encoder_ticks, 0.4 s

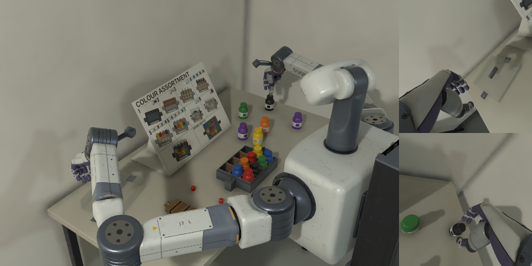R joints 81 49 -75 46 59 -62 38, 715 -559 888, 0 1 -100, 80 -60 -1, 42, tips 15 18 124, 24 75 126, 6 76 125, -10 40 66, -21 39 60. L joints 88 65 -78 96 71 -69 32, 616 370 971, 0 0 -100, -100 0 0, 30, tips 15 -24 124, 21 -69 126, 4 -69 125, -12 -70 122, -28 -72 109. Torso joints 607. Base. Camera -391 857 1833, 62 -56 -55, -68 -73 -2
2970,2608,1200,2575,2716,1345,2479,42,15,18,124,24,75,126,6,76,125,-10,40,66,-21,39,60,3052,2792,1165,3137,2859,1264,2413,30,15,-24,124,21,-69,126,4,-69,125,-12,-70,122,-28,-72,109,607,0,0,2048

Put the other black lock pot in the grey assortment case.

2968,2545,1205,2436,2705,1380,2457,42,15,18,124,24,75,126,6,76,125,-10,40,66,-21,39,59,3052,2792,1165,3137,2860,1265,2413,30,15,-24,124,21,-69,126,4,-69,125,-12,-70,122,-27,-72,109,607,0,0,2048
